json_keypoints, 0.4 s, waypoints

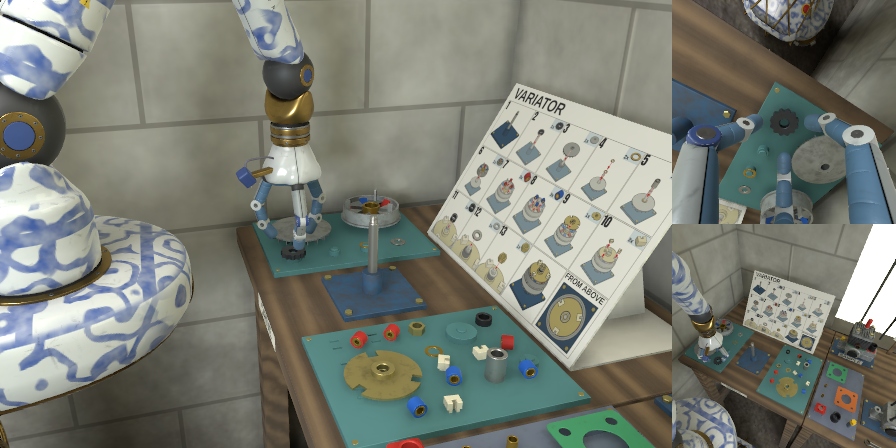R 401 188 859, 0 0 -100, 0 100 0, 54, tips 0 -35 146, 30 17 147, -30 18 147. Base. Camera 205 -702 1265, 26 88 -40, 96 -29 0
{"arm": {"points": [400.9, 188.5, 978.7, 400.9, 151.5, 858.7, 400.9, 225.5, 858.8], "thumb": [0.0, -35.3, 146.4], "index": [30.2, 17.4, 146.8], "middle": [-30.0, 17.6, 146.8]}, "base": [0.0, 0.0, 0.000]}

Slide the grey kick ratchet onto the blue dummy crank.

{"arm": {"points": [400.2, 188.1, 949.8, 400.1, 150.8, 829.8, 400.2, 225.6, 829.8], "thumb": [0.0, -35.4, 146.4], "index": [30.3, 18.0, 147.1], "middle": [-30.4, 18.0, 147.1]}, "base": [-0.1, 0.0, 0.000]}
